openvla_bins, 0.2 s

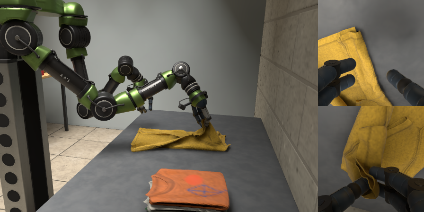R 194 73 1125, 33 88 35, -39 -21 90, 0, tips 0 -6 143, 12 6 145, -12 6 146. L -61 13 1329, 25 97 5, 56 -19 80, 39, tips 0 29 146, 12 -27 147, -12 -27 147. Base. Camera 1268, 1 -97 -26

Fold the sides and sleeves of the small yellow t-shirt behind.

130 130 144 122 133 128 0 128 128 128 128 128 128 128 128 128 124 132 127 124 121 126 80 128 128 128 128 128 128 128 128 128 128 128 128
